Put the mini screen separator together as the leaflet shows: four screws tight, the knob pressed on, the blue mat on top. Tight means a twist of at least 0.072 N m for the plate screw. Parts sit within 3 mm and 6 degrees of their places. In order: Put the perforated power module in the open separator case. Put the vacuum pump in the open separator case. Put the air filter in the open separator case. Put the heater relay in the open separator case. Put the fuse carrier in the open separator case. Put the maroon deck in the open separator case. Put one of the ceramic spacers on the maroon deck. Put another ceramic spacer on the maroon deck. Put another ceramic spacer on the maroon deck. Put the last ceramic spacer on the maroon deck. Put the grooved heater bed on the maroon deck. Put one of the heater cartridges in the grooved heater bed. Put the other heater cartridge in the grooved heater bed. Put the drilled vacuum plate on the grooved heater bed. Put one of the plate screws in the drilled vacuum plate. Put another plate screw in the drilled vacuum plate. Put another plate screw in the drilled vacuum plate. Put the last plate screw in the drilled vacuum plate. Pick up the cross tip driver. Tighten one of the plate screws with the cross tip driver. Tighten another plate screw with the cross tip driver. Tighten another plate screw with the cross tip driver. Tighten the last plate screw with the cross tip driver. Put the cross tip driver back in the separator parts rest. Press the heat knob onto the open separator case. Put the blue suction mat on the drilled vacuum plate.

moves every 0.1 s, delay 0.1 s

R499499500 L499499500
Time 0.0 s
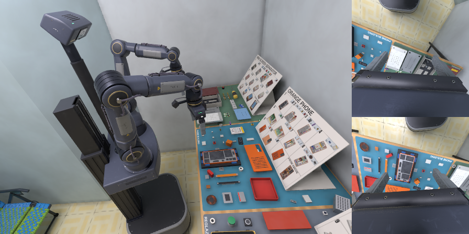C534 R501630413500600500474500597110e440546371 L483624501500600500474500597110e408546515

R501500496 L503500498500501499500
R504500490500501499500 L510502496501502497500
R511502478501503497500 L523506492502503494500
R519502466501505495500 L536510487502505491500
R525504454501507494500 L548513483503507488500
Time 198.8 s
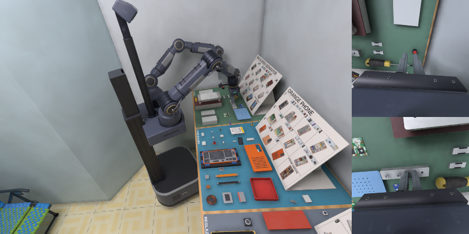C534 R575682533500600500506500600008e532578485 L565660597500600500506500600013e490577595

R497454500
R490450503
R480457507
R466471513500500500500
R454484517
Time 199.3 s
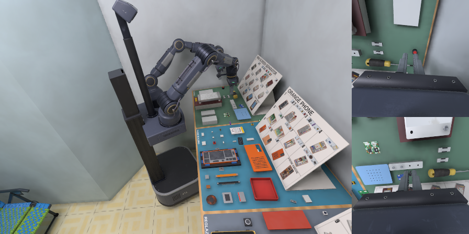C534 R570660535500600500506500600008e522566481 L565660597500600500506500600013e490577595

R443493520
R438497522
R437499523
R437500523
R437500523e485492513
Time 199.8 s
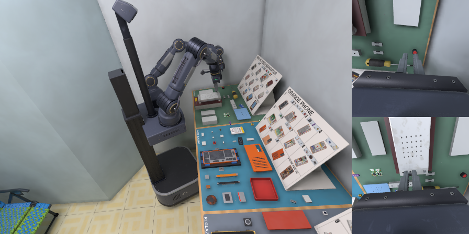C534 R541658546501600500506500600008e511557486 L565660597500600500506500600013e490578595

R440501522
R450506518
R463511513
R479511507
R492508502
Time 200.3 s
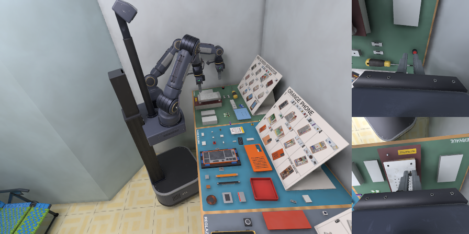C534 R516661556500600500506500600008e506556494 L565660597500600500506500600013e490578595

hold
hold
hold
hold
R499501500
R499503500
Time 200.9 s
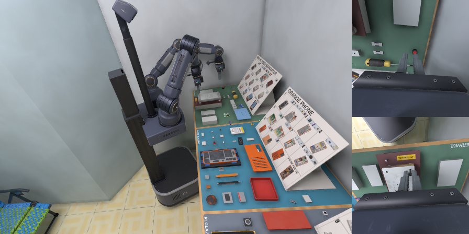C534 R515663556500600500506500600008e507556494 L565660597500600500506500600013e490578595

R499504499499500500500
R499504499
hold
hold
hold
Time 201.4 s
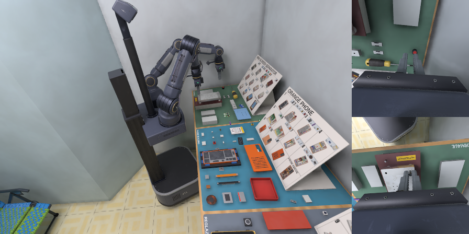C534 R515664556500600499506501600008e507557496 L565660597500600500506500600013e490578595

R500500499
R500502499
R500504499
R499505499
R499504499
R499504500
R499504500
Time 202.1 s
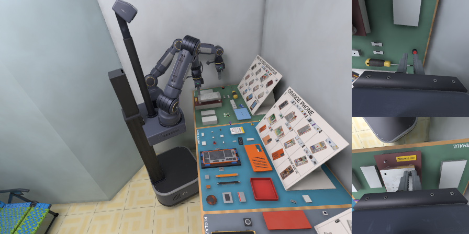C534 R515666556500600499506501600008e508558497 L565660597500600500506500600013e490578595

R499504500
R499503499
hold
R499499499
hold
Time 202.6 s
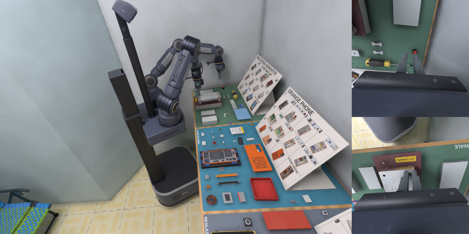C534 R515668556500600499506501600008e508558498 L565660597500600500506500600013e490578595

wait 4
R499499499500500500511
hold
hold
hold
R500498500
R501493500
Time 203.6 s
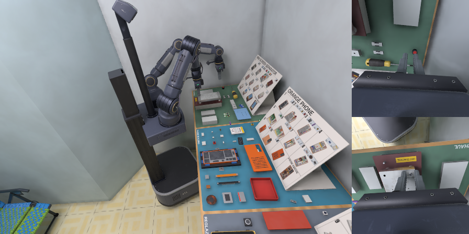C534 R515668556500600499506501600019e508558497 L565660597500600500506500600013e490578595

R503487498
R508484495
R518485490
R534490482
R548496475
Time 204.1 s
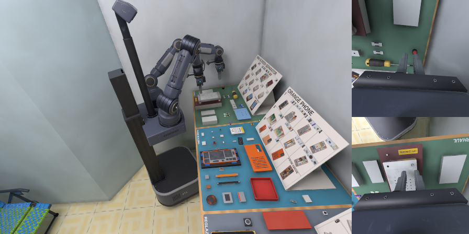C534 R521662554500600499506501600019e507556493 L565660597500600500506500600013e490578595

R556499471
R558500471
R558500470500500499500
R559500470
R558499471
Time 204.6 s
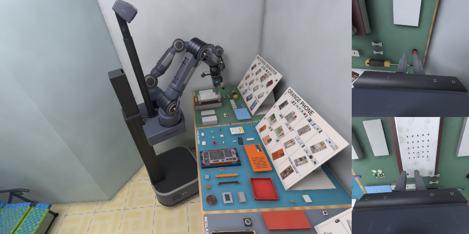C534 R550661538500600500506500600019e515560483 L565660597500600500506500600013e490578595

R555501472
R547505475501500500500
R534513482e519518494
R519524490e518519499
R507531497
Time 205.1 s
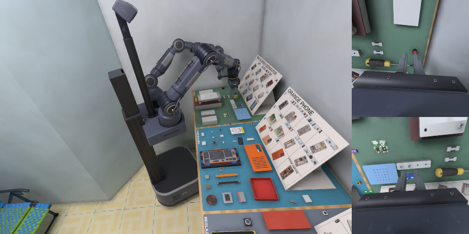C534 R574667526499600501506499600019e526569477 L565660597500600500506500600013e490577595

R501528500
R499519500
R498509500500500499500
hold
hold
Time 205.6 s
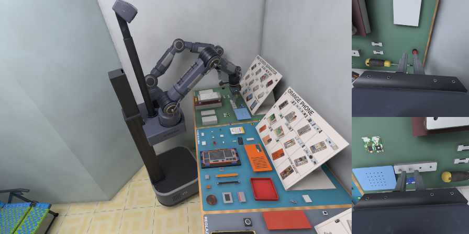C534 R575676525500600500506500600019e529573479 L565660597500600500506500600013e490577595

hold
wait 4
R499502500
R499506500
R499512500
R499516499
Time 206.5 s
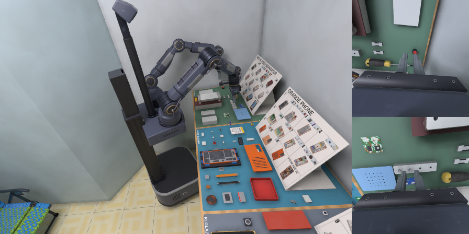C534 R575678526500600500505500600019e529574480 L565660597500600500506500600013e490577595

R499515499
R499510499
R499504500
hold
hold
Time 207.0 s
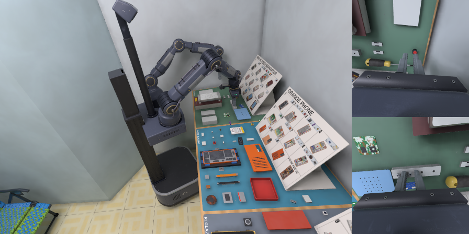C534 R575683525500600500505500600019e531576481 L565660597500600500506500600013e490577595

hold
R499499500500500500481
hold
hold
hold
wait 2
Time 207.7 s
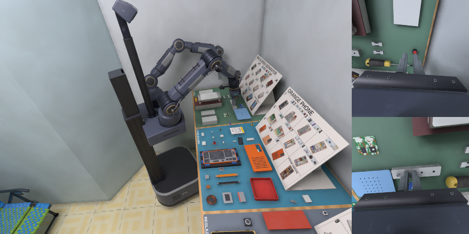C534 R575683525500600500505500600008e531576481 L565660597500600500506500600013e490577595

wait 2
R499491500
R499481500
R498463500
R497450501
R489448505
R478458510
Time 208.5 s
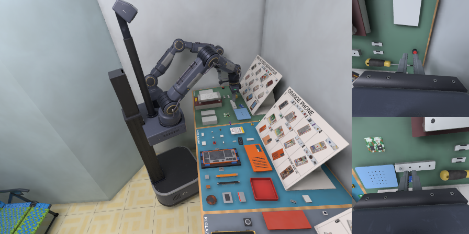C534 R574667526501600501505499600008e524567477 L565660597500600500506500600013e490577595

R463474518
R452488523e484486504
R454502521
R462509517
R478511510
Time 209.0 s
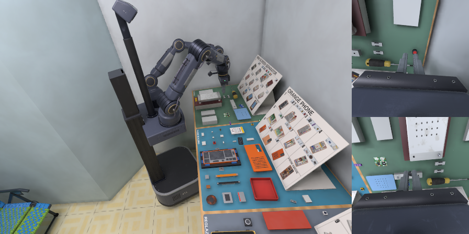C534 R555659535501600500506500600008e516560480 L565660597500600500506500600013e490578595

R490508504
R497504500
R499501500
hold
hold
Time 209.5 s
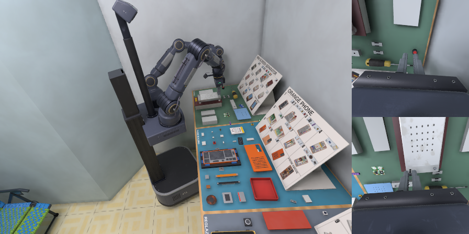C534 R551662537500600500506500600008e516561481 L565660597500600500506500600013e490578595

R499501500501500500500
R499503500502500500500
R499504499502500500500
R499503499
R500502500501500500500
hold
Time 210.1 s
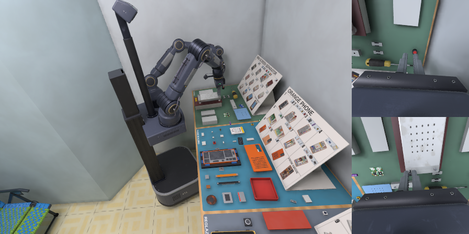C534 R551664538500600502506498600008e517561480 L565660597500600500506500600013e490578595

hold
R499499499
hold
hold
hold
R499499499
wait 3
R499501500
R499502500
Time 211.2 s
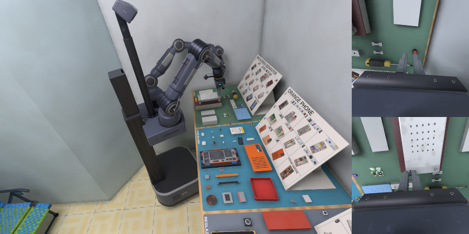C534 R551664537500600503506497600008e517561480 L565660597500600500506500600013e490578595

R499504500
R499504500
R499504499
R499504499
R499504500
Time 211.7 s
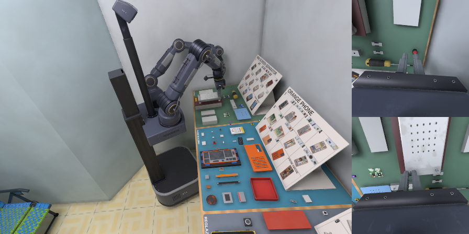C534 R551667537500600503506497600008e518562481 L565660597500600500506500600013e490578595

R499504500
R499503500
hold
R499499500
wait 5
R499499499500500500511 L499499500500500500527
hold
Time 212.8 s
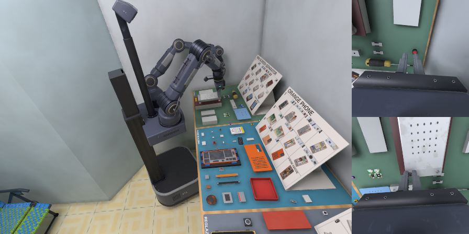C534 R551668537500600503506497600008e518562481 L565660597500600500506500600013e490578595

hold
hold
hold
hold
R500499500 L499500499500499500500
R500495500 L501501496500495500500
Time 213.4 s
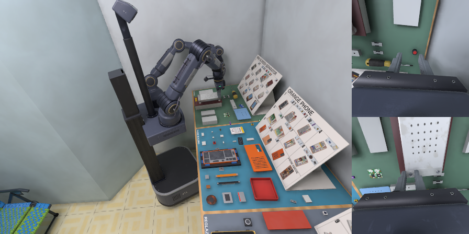C534 R551668537500600503506497600019e518562481 L565660597500600500505500600040e490578595

R502490498 L505502492499488500500
R508485493 L510504486498478499500
R517484485 L513508482497468499500
R531488474499500500500 L516510478496462499500
R541495467498500500500 L518510476496459498500
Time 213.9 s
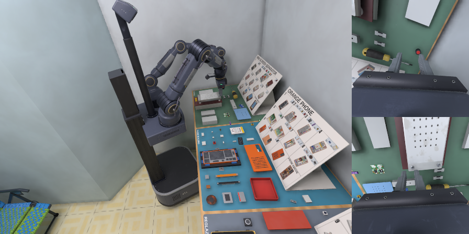C534 R556662533500600503506497600019e518561477 L570663590501600497469504595040e495582589

R541505466498500500500 L519510476496459497500
R535515471 L519510476497458497500
R523525480499500499500 L519510477497458496500
R514530488499500499500 L520511477498458496500
R505526495 L518512479498460496500
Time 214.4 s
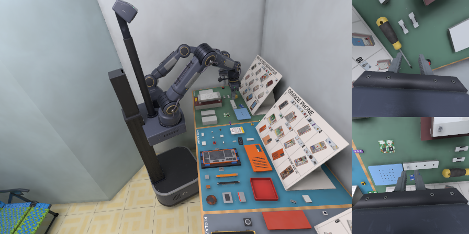C534 R573669519500600501505499600019e525568474 L580669578510599494414512549040e500586579

R501519498 L516513481499465496500
R498509500 L510510489500478497500
L504506495500490498500
hold
R499498501 L499500500
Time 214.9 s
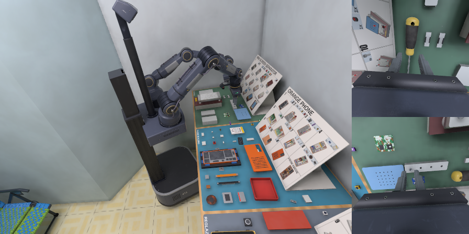C534 R574676518500600500505500600019e527571475 L586674571516599499402516509040e502590572

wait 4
R499499501
hold
hold
hold
R499502500
R499506500
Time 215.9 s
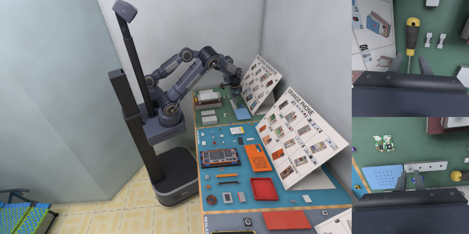C534 R574676518500600500505500600019e527571475 L586674571516599499402516509040e502590572

R498513500
R498516500
R499514499
R499509499
R499504500
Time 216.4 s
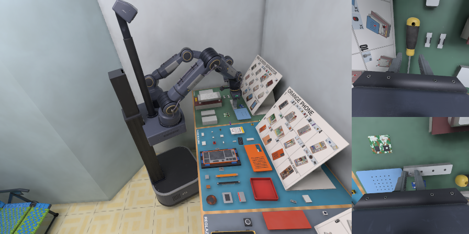C534 R574683518500600500505500600019e529574477 L586674571516599499402516509040e502590572

R499501500
hold
hold
R499499500500500500481
hold
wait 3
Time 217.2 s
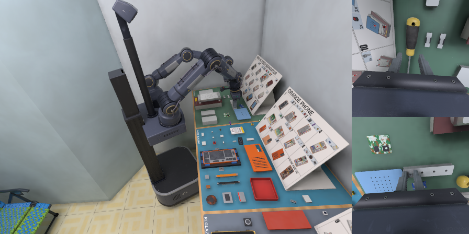C534 R574683518500600500505500600008e530574477 L586674571516599499402516509040e502590572

hold
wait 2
R499492500
R499482500
R498466501e490488491
R497454501
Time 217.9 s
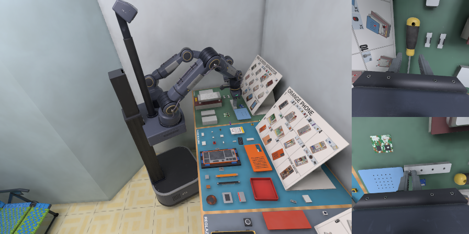C534 R574679518500600500505500600008e528572476 L586674571516599499402516509040e502590572

R490450503
R480457507
R466470512
R454483516
R444494519
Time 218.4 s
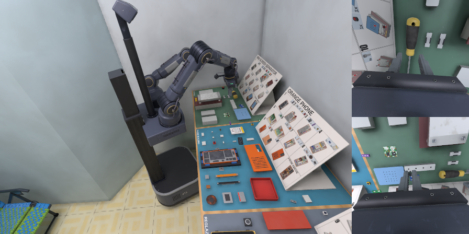C534 R562658522501600500506500600008e516560472 L586674571516599499402516509040e502590572

R438498521
R438499521
R436499521
R438500521
R439502520
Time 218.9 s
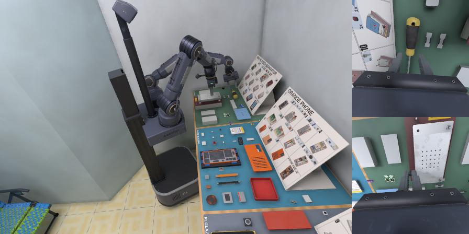C534 R531658534501600500506500600008e505553475 L586674571516599499402516509040e502590572

R448507517
R464511512
R480511507
R491508503e506503506
R498503500
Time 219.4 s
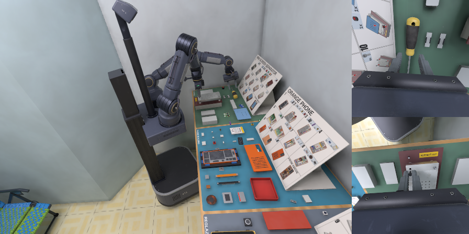C534 R514662540500600500506500600008e503552482 L586674571516599499402516509040e502590572

hold
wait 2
R499501500
R499503500501500500500
R499504500
R500504500501499500500
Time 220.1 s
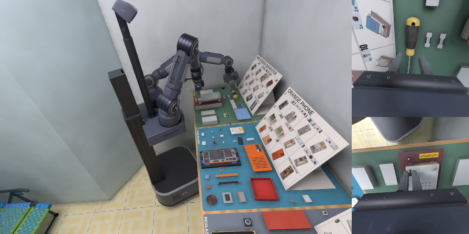C534 R514663539500600501506499600008e504552482 L586674571516599499402516509040e502590572

hold
R499501500501500500500
hold
R499499499
hold
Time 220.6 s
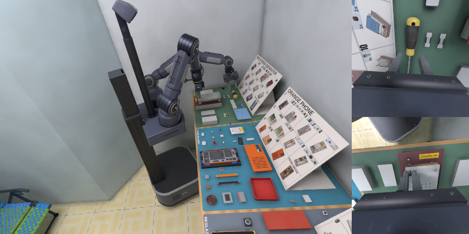C534 R514664539500600502505498600008e504552482 L586674571516599499402516509040e502590572

R499501500
R499503500
R499504500
R499504500
R499504500
